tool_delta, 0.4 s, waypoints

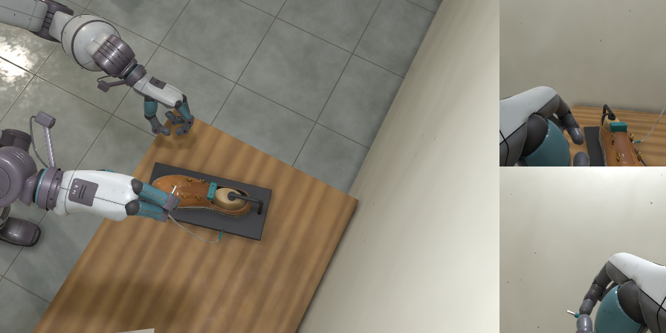R -79 919 273, 74 67 3, 63 -67 -39, 0, tips 25 46 133, 28 66 136, 9 56 79. L -125 1465 624, 20 76 -62, -96 28 4, 3, tips 24 -41 133, 27 -75 135, 8 -55 93. Base. Camera 1613, 5 94 34, 100 -5 0

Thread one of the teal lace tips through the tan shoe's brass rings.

R471478479501500500501t502506497i501496498m500499501 L499500500501500499501t500500500i499500499m500500500 B500500500
